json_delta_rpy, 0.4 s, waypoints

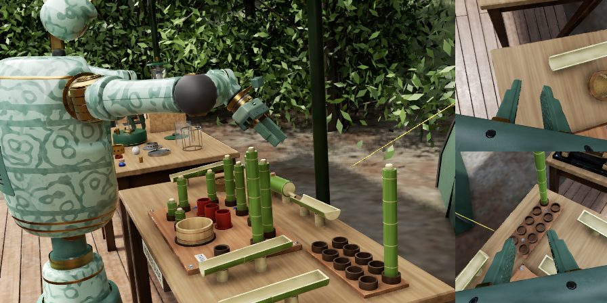R 452 -442 347, 39 -60 -70, -84 -55 -1, 45. L 425 389 288, 30 37 -88, 79 -62 1, 28. Base. Camera -402 -1567 660, 51 83 -23, 84 -54 -8

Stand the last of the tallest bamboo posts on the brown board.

{"right": {"position": {"x": 45.2, "y": -127.9, "z": -54.6}, "rotation": {"roll": -0.1, "pitch": -0.5, "yaw": -5.0}}, "left": {"position": {"x": 0.4, "y": 0.2, "z": -0.2}}}
